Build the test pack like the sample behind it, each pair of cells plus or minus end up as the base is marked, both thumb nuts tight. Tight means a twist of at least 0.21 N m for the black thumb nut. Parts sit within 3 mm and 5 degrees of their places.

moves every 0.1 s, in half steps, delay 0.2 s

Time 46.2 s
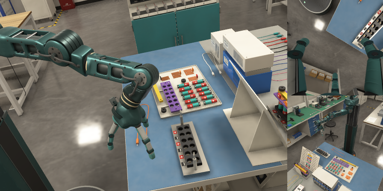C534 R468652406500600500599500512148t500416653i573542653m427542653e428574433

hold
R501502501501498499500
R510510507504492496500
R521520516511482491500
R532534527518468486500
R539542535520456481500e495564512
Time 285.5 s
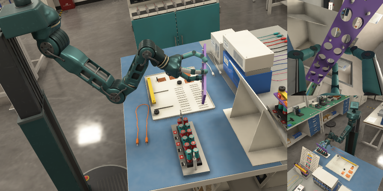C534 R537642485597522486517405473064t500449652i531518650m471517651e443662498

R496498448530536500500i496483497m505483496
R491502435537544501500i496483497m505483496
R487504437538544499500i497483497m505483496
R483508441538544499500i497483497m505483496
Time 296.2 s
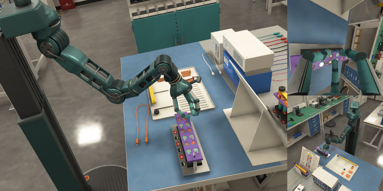C534 R522683470534574443479447418017t500482650i514508650m486508650e442663501

R528496555476446503500t500498501i502501502m498501502
R527496560476446503500
R526498564476446503500
R523500567476446503500
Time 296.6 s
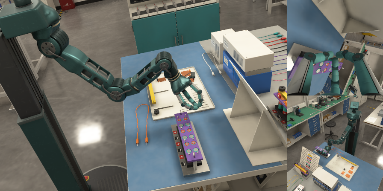C534 R528682479552566446507434425009t500486649i510506648m490506649e442664504

R519502568477446501500
R516502571479444502500
R514502574479444502500
R509504576479446502500
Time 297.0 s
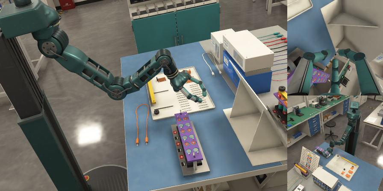C534 R534682496572558462537422450024t500479652i517510653m483510653e440666510

R505506580479446502500
R503506581479446502500
R498508579480446501500
R496510580480446501500
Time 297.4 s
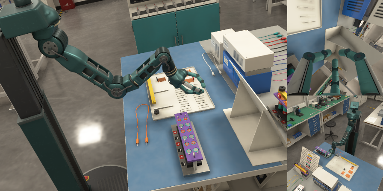C534 R536683513582556485553417481024t500479652i517510653m483510653e439666515

R491510581480446501500
R487510580479446500500
R481512577480446501500
R480512573480448501500
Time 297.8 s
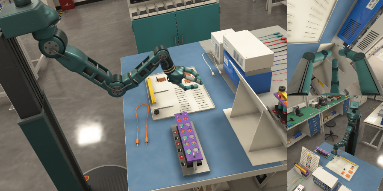C534 R535685530582556509554417514024t500479652i517510653m483510653e438667519

R485508546487466502500
hold
hold
hold
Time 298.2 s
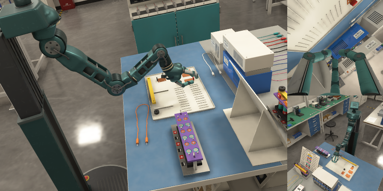C534 R531687543577558527547421539024t500479652i517510653m483510653e437667522

hold
R487506532492478500500
R476512562484456499500
R467516572479446500500
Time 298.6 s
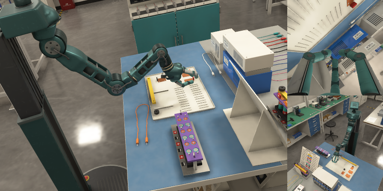C534 R531687543576559527547421540024t500479652i517510653m483510653e437667523

R464514570479446500500
R461514567479444500500
R459516566479444500500
R456518560479446500500
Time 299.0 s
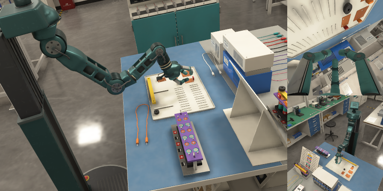C534 R525690557564563543529428563024t500479652i517510653m483510653e435668526

R456518557479446500500
R455516553479444500500
R452516551480444498500
R451516545479444497500
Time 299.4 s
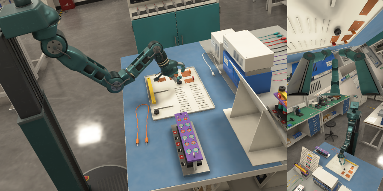C534 R514694572541572556496441580024t500479652i517510653m483510653e433668531

R454516542477444495500
R454514539476444497500
R454514536476444497500
R456512533477444495500
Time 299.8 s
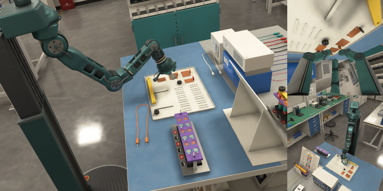C534 R503698581520581556461454580024t500479652i517510653m483510653e431668535

R458512529477444495500
R462512525476444494500
R464510524475444491500
R467508524475446491500
